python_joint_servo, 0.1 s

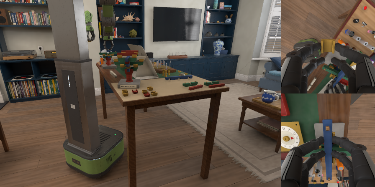R joints -41 32 21 58 123 143 27, 489 161 1024, -1 -1 -100, -74 67 0, 13, tips 18 -14 146, 18 15 146, -18 15 146, -18 -14 146. L joints 28 1 89 23 121 147 -99, 495 422 1121, 0 0 -100, 98 -19 0, 26, tips 18 20 147, 18 -22 147, -18 -14 145, -18 15 145. Torso joints 838. Base. Camera -946 -1036 1158, 82 47 -33, 49 -87 -1
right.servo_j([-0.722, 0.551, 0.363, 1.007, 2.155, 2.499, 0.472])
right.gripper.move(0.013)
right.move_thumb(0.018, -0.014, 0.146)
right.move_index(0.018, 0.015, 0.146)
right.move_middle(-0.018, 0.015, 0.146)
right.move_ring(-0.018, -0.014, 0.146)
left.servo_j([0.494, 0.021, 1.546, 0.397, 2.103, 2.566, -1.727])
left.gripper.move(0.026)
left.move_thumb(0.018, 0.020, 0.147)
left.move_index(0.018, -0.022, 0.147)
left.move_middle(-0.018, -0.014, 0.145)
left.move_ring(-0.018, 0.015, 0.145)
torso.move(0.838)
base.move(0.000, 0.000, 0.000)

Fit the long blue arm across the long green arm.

right.servo_j([-0.725, 0.538, 0.353, 1.035, 2.178, 2.473, 0.496])
right.gripper.move(0.000)
right.move_thumb(0.018, -0.005, 0.142)
right.move_index(0.018, 0.000, 0.140)
right.move_middle(-0.018, 0.002, 0.141)
right.move_ring(-0.018, -0.001, 0.141)
left.gripper.move(0.011)
left.move_thumb(0.018, 0.016, 0.145)
left.move_index(0.018, -0.015, 0.145)
left.move_ring(-0.018, 0.014, 0.145)
